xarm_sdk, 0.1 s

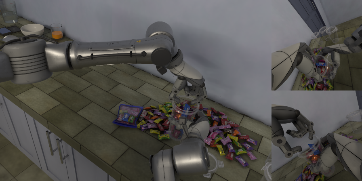R 795 -136 175, 47 80 -37, 86 -51 0, 68, tips 12 9 134, 25 93 135, 7 94 135, -11 93 131. L 786 -139 239, 0 0 -100, -58 82 0, 19, tips 16 -26 122, 18 -76 124, 7 -47 80, -11 -44 71. Camera 222 -321 697, 67 44 -60, 59 -80 6
right.set_servo_cartesian([794.8, -136.3, 175.3, -179.8, -68.0, 59.3])
right.set_gripper_position(560)
right.move_thumb(11.8, 8.9, 133.7)
right.move_index(24.8, 92.6, 135.4)
right.move_middle(6.6, 94.0, 135.3)
right.move_ring(-11.3, 92.6, 131.3)
left.set_servo_cartesian([786.3, -138.8, 239.1, 179.8, 0.1, -144.8])
left.set_gripper_position(155)
left.move_thumb(15.7, -26.1, 122.1)
left.move_index(17.6, -75.5, 123.7)
left.move_middle(6.8, -47.0, 80.3)
left.move_ring(-11.1, -43.5, 71.1)

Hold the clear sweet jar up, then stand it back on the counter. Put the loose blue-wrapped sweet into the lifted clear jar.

right.set_servo_cartesian([794.1, -136.2, 166.0, -180.1, -68.0, 59.5])
right.set_gripper_position(438)
right.move_thumb(8.8, 24.9, 132.7)
right.move_index(23.9, 85.5, 135.4)
right.move_middle(6.6, 88.3, 134.3)
right.move_ring(-11.1, 89.7, 131.2)
left.set_servo_cartesian([780.7, -130.8, 261.8, 179.7, 0.1, -144.8])
left.set_gripper_position(157)
left.move_thumb(15.8, -26.0, 122.1)
left.move_index(17.6, -75.6, 123.6)
left.move_middle(6.8, -47.0, 80.4)
left.move_ring(-11.2, -43.1, 70.5)
